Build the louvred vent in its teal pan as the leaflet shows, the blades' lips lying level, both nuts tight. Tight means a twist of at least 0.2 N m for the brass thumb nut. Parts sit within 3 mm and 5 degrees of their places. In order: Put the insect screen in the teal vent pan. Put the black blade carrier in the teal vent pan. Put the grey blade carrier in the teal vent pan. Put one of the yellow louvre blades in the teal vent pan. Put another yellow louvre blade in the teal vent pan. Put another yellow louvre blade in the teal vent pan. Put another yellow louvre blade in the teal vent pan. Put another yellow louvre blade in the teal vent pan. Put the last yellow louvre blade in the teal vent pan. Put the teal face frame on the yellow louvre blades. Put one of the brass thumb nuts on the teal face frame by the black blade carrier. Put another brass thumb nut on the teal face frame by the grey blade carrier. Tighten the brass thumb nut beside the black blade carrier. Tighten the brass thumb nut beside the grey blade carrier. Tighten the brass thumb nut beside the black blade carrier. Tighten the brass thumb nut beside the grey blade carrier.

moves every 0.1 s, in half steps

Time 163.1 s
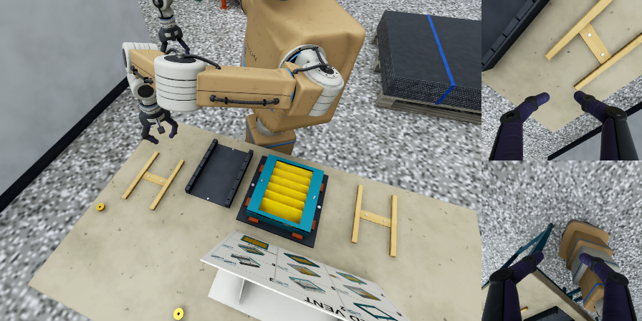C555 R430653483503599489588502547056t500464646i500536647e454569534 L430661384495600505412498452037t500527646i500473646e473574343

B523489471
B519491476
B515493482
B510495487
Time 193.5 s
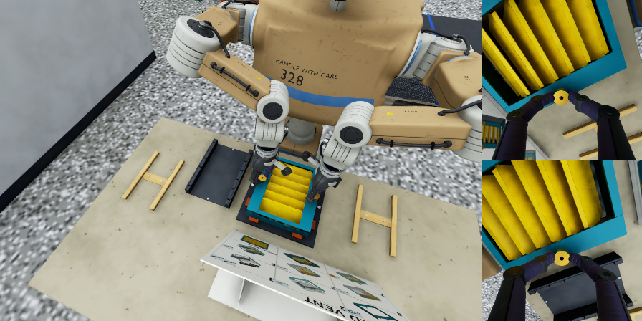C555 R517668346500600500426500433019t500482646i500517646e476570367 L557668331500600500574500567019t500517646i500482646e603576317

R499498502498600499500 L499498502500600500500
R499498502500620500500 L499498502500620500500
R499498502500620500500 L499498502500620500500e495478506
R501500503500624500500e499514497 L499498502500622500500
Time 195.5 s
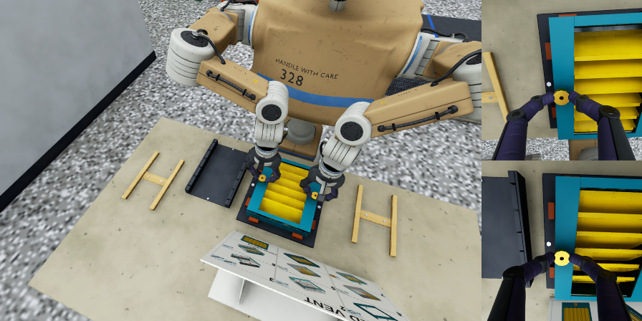C555 R517668346500600500588500452019t500482645i500518646e473575367 L557668331500600500412500547019t500517646i500482646e597560325

R500500500500622500500e500500500 L500498500500622500500e498502499
R499500502500618500500 L500500500500620500500e502510495
R499498502500614500500t500509497i500487496 L502500501500614500500t500490497i500514495
R499498502500572500500t500503499i500495499 L500498500500572500500t500497499i500505499
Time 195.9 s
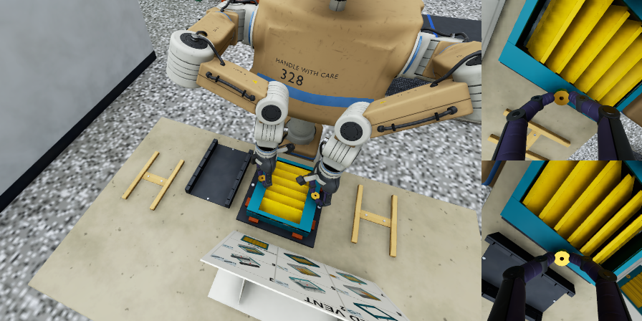C555 R517668346500600500520500402019t500482645i500518646e473577367 L557668331500600500480500598019t500518646i500482646e596560325

R499500502500516500500t500499500i500501500 L500498500500516500500t500501500i500499500
R499500502500456500500t500497500i500503500 L501498503500456500500t500503500i500497500
R501498503498406499500t500495500i500505500e505480502 L501498503500406500500t500504500i500495500
R501496503498384499500t500494500i500506500 L499498502500384500500t500506500i500493500
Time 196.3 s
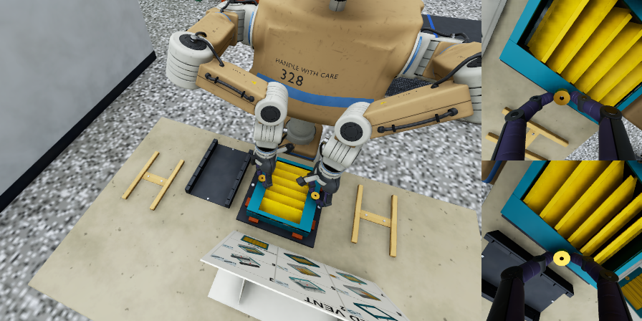C555 R517668346500600500542500409026t500479646i500521646e473576367 L557668331500600500458500591025t500521646i500480646e597561324

R501496503500378500500t500495500 L501498503500378500500i500495501
R501496503500382500500t500498500 L501496503498382499500t500502500
R501496503500382500500i500501500e512476503 L501496503498380499500i500499500
R501496503500376500500 L501496503500376500500
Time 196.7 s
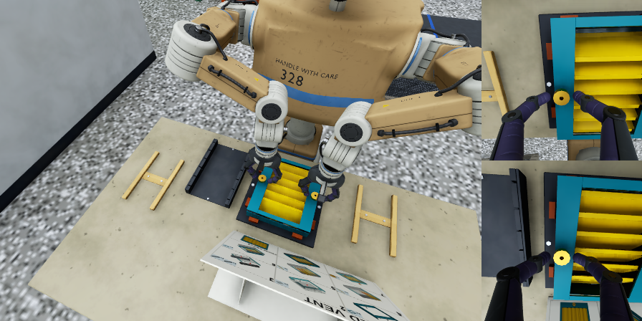C555 R517668346500600500597500476034t500474646i500525646e475571367 L557668331500600500403500524034t500525646i500475647e600565321

R501496503500378500500 L501498503500378500500e506516492
R501498503500380500500 L501498503500380500500
R499498502500380500500e514478504 L501498503500380500500
R499496502498378499500 L499498502500378500500
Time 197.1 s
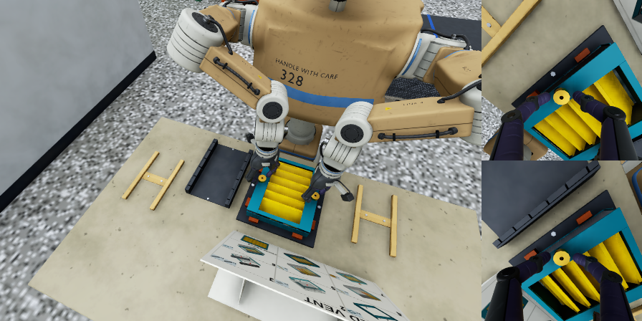C555 R517668346500600500586500551034t500475646i500525646e478566368 L557668331499600500414500448034t500525646i500475646e601569319

R501496503498378499500 L501498503500380500500
R501498503500378500500e518478504 L501498503501378498500
R501498503500378500500 L501498503501378498500
R501498503500378500500 L499498502500378500500e499514497
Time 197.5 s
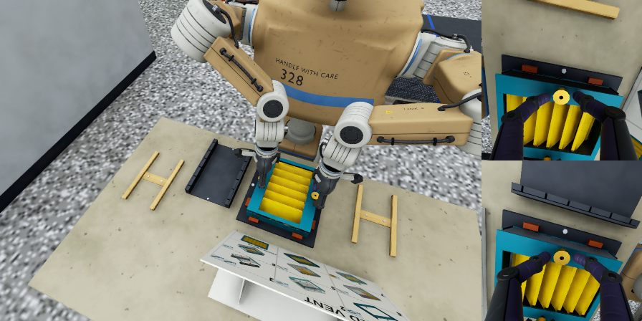C555 R517668346500600500503500600034t500475646i500525646e481561369 L557668331500600500497500400034t500525646i500475646e602573318

R498498504500378500500e508494501 L501498503498378499500
R499498502500378500500 L501498503500378500500e501508498
R499498502498378499500e498504499 L501498503500378500500e500502500
R499498502498380499500 L501498503500380500500
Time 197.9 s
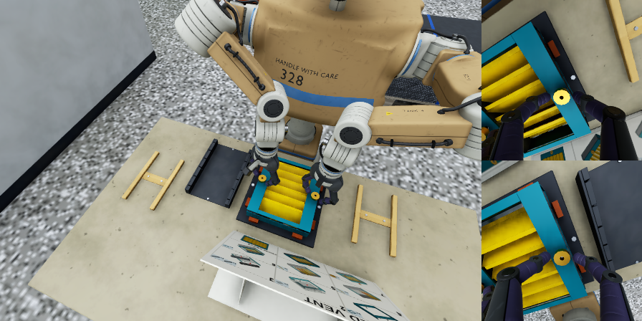C555 R517668346500600500424500565034t500475646i500525646e483560370 L557668330500600500576500435034t500525646i500475646e603574317

R500498504500378500500e496506498 L499498502500378500500e500502500
R501498503500380500500e496506498 L499498502500380500500e498498499
R499498502500380500500t500504500i500495500e496504498 L501498503500378500500t500494500i500505500
R499498502500380500500e501502498 L501498503500380500500
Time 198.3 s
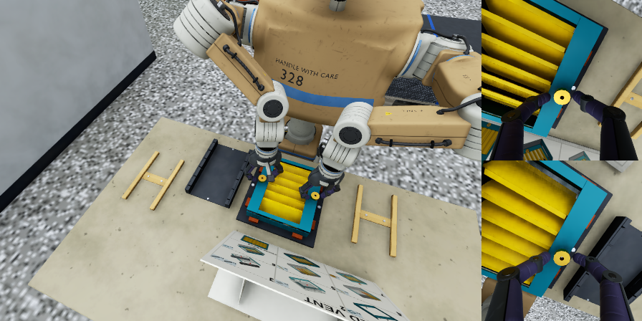C555 R517668346500600500402500481033t500475646i500525646e483560369 L557668331500600500598500520032t500524646i500475646e603575317

R501498503500388500500t500504500e499504497 L499498502500388500500t500494500e500500500
R501498503500428500500t500504500i500495500 L501498503500428500500t500496500i500505500
R499498502500472500500t500504500i500495500 L498498504500472500500t500499499i500505500
Rt500504500 Lt500497499i500502500
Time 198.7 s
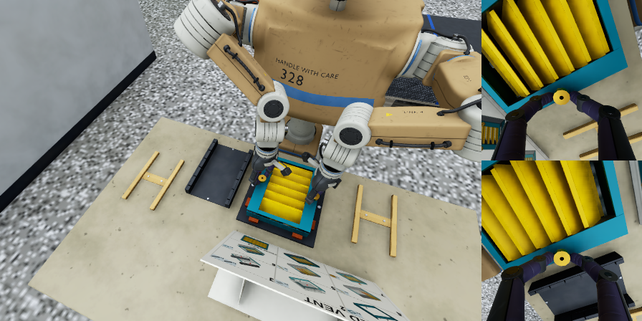C555 R517668346500600500426500433022t500480646i500519647e483560369 L557668331500600500574500567023t500520647i500481647e603576317

Rt500503499i500494498 L499498502t500491497i500509497
R501498503498510499500t500508497i500487495 L501498503499510502500t500486495i500515494
R501498503498550499500t500512495i500482492 L499496502499550502500t500485494i500517492e501486503
R501498503500594500500 L499496502500594500500t500485494i500518492
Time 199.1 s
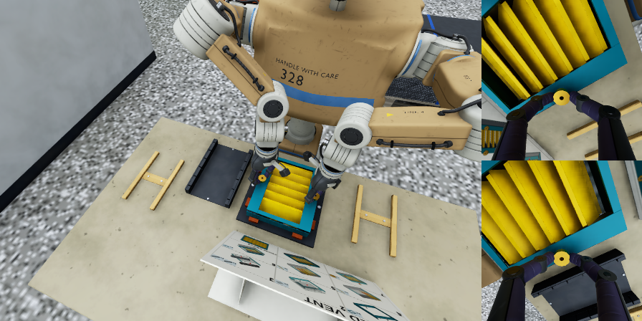C555 R517668346500600500417500445019t500482645i500518646e482561369 L557669331499600500583500555020t500519646i500482646e603575317

R499498502500616500500t500512496i500481493 L499496502498616499500i500518493
R501496503500622500500 L499496502498622499500e492480507
R501496503500622500500 L499496502500622500500
R501498503500622500500 L499496502500622500500
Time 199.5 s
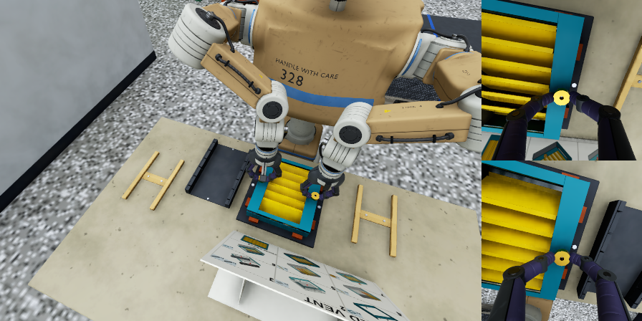C555 R517668346500600500404500528019t500482646i500518646e478566368 L557669331500600500596500472019t500518646i500482646e601571319

R501498503500622500500 L501496503500622500500e494480508
R501498503500622500500 L501496503500622500500
R501498503500622500500e493518497 L501496503500624500500
R501496503500620500500 L501496503500620500500
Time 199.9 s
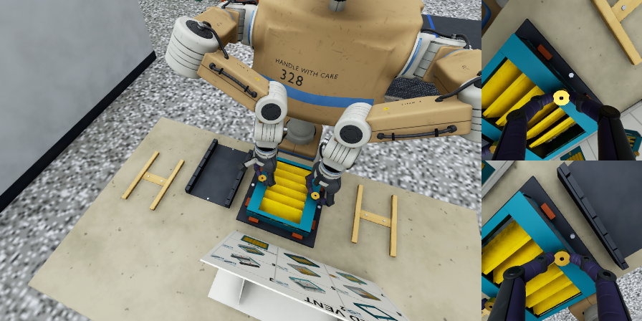C555 R517669346501600500462500593019t500482646i500518646e475571367 L557669331500600500538500407019t500518646i500482646e600567320

R501496503500622500500 L501496503500620500500e487478514
R501498503500622500500 L501496503498622499500
R501498503500622500500 L501496503498624499500
R501498503500620500500e501508498 L501496503500620500500
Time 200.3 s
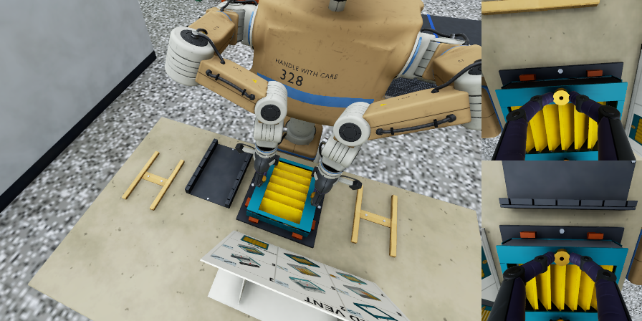C555 R517668346501600500548500588019t500482646i500517646e473575367 L557669331500600500452500412019t500518646i500482646e598562323

R501498503500622500500 L501496503500622500500
R501498503500622500500e503502499 L502496501499622502500
R499498502500624500500e503496499 L502496501500622500500e498496504
R499498502500622500500 L502496501500622500500
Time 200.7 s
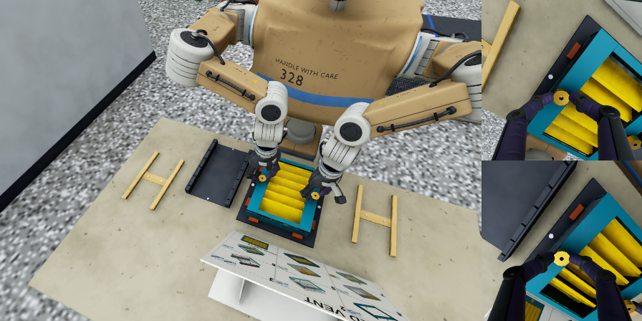C555 R517669346500600499598500518019t500482646i500517646e473575367 L557669331500600500402500482019t500518646i500482646e596560325

R501498503501622498500e500500500 L502496501500622500500e503506497
R499498502501620498500 L502496501500620500500
R499498502500622500500e503498499 L500496500500624500500e504506495
R499498502500620500500e503500499 L500496500499620502500
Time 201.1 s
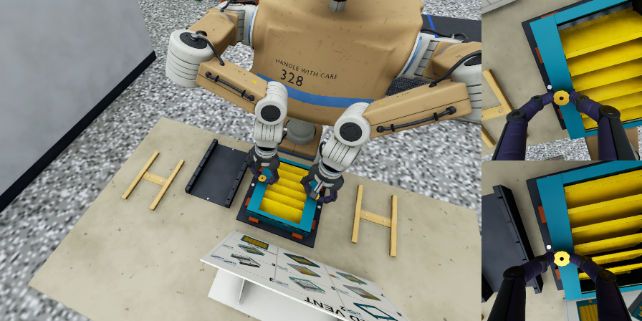C555 R517669346500600500575500434019t500482646i500517646e473576367 L557669331500600500425500567019t500518646i500482646e596560325

R501498503500620500500 L500496500499620502500e504504495
R501498503501612498500t500509497i500486495 L500496500498612499500t500490497i500514495
R499498502500572500500t500503499i500495499 L500496500500570500500t500496499i500505499
R499498502500518500500t500499500i500501500 L499496502500518500500t500501500i500499500
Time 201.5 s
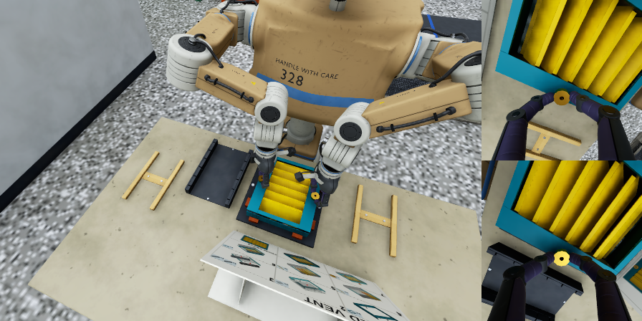C555 R517669346500600500510500401020t500482646i500518647e472578366 L557669331500600500490500599020t500519646i500482646e596560325

R501498503500454500500t500497500i500503500 L499496502500454500500t500503499i500497500
R501496503500406500500t500495500i500505500e508480501 L499496502500406500500t500504500i500495500
R501496503500384500500t500493500i500507500 L501498503500384500500t500506500i500494500
R501496503500378500500t500496500i500505500 L503498503500378500500t500504500i500496500
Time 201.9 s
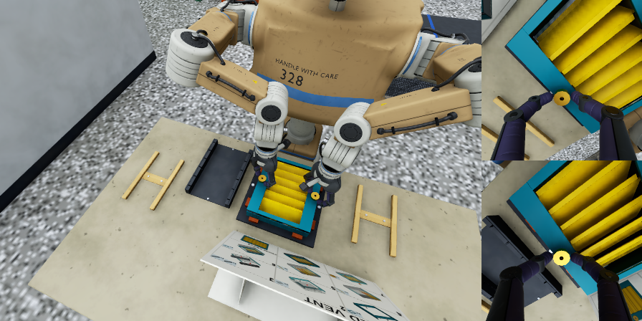C555 R517668346500600500561500421030t500476646i500522647e473575367 L557669331500600500439500579029t500523646i500477647e598562323

R501496503500380500500e507476503 L501496503500380500500
R501496503500380500500 L499496502500380500500
R501496503500380500500 L501498503498380499500
R499498502500378500500e512476503 L501498503498378499500e503518493
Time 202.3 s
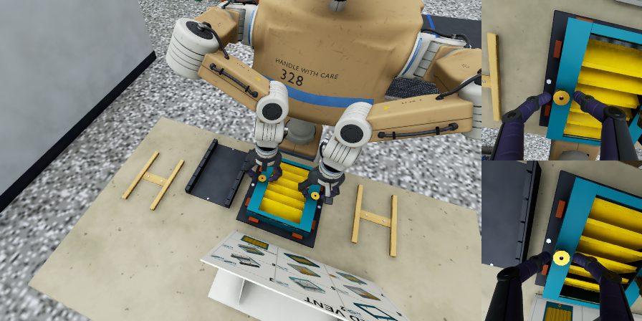C555 R517668346500600500600500497034t500474646i500525647e476570367 L557668330500600500400500503033t500525646i500475646e600567320

R499498502498378499500 L501498503500378500500
R501496503500378500500 L499496502500378500500
R501496503500378500500 L501498503500378500500
R499498502500380500500e515478505 L501498503500380500500e502516495
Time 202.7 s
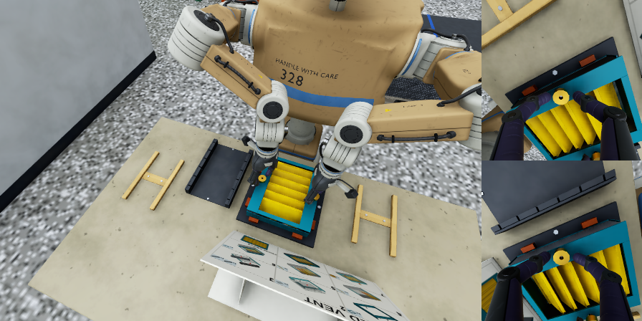C555 R517668346500600500565500576034t500474646i500525647e478566368 L557668330500600500435500424033t500525646i500475646e602571318

R499498502498378499500 L501498503500378500500
R500498504498376499500 L499496502500378500500
R501496503500378500500 L501498503500378500500
R499496502499380502500 L501498503500378500500e499518497
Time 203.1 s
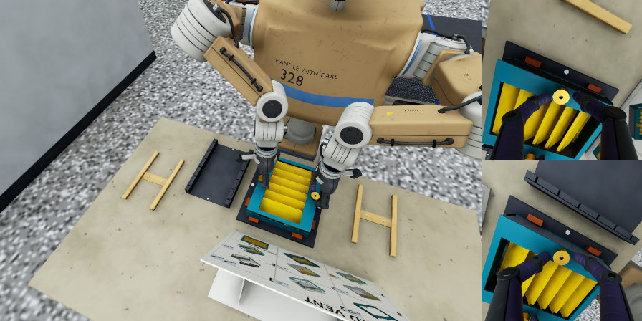C555 R517668346500600500480500598034t500474646i500525647e482561369 L557668330499600500519500402033t500525646i500475646e603575317

R501498503500380500500e508492501 L501498503500378500500e495498502
R501498503500378500500e496504498 L498498504500378500500
R498498504500378500500 L498498504500378500500e501504498
R499498502498380499500e498504499 L501498503500380500500e500498500
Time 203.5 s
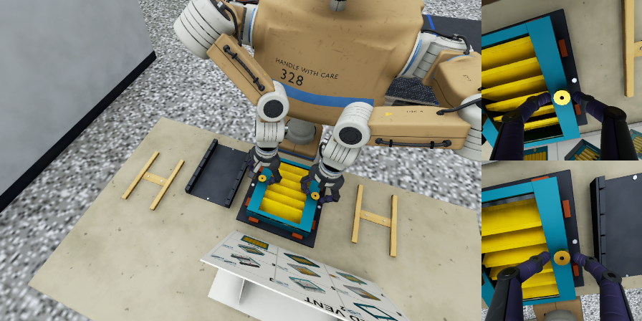C555 R517668346500600500411500546034t500474646i500525647e483560370 L557669331500600500589500454033t500525646i500475646e603575317

R501498503498380499500 L502498501500380500500
R501500503500378500500t500505500i500494500e495508498 L501498503500378500500t500495500i500505500e502510496
R499498502500378500500 L499498502500378500500e500498500
R499498502500386500500t500505500e496506498 L499498502500388500500t500495500
